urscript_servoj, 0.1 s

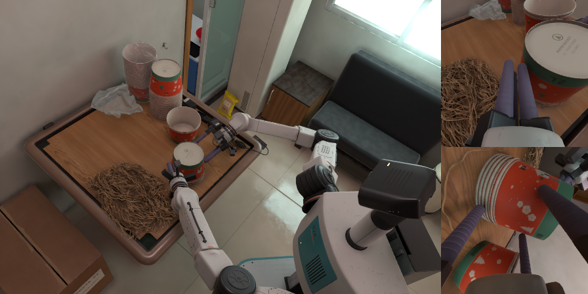R joints 123 134 55 108 110 61 120, 435 -560 82, 77 48 -41, -29 84 46, 105. L joints 94 -18 63 63 -3 -1 118, 575 -471 124, 20 -90 -39, -95 -27 13, 11. Torso joints 659. Camera 596 276 1278, -17 -58 -79, -99 10 14
servoj([2.1465, 2.3315, 0.9515, 1.8925, 1.9252, 1.0728, 2.0928]) # right
rq_move(25) # right
servoj([1.6348, -0.3189, 1.1069, 1.0978, -0.0445, -0.0120, 2.0526]) # left
rq_move(231) # left
set_torso([0.659])

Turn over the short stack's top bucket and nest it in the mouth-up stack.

servoj([2.1392, 2.3281, 0.9678, 1.9059, 1.9210, 1.0719, 2.1138]) # right
servoj([1.6525, -0.3203, 1.1064, 1.1080, -0.0345, -0.0157, 2.0592]) # left
rq_move(229) # left
